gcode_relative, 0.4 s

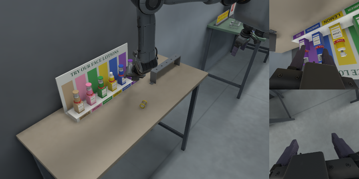R 299 -237 933, 19 -6 -98, 25 -96 11, 94. L 285 555 946, 71 4 -70, 21 94 27, 47. Base. Camera -647 919 1611, 73 -31 -60, -39 -92 0

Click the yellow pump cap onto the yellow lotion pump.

T2 G91 G1 X-49.5 Y-19.2 Z-25.3 A10.9 B30.4 C-5.9 S47.1
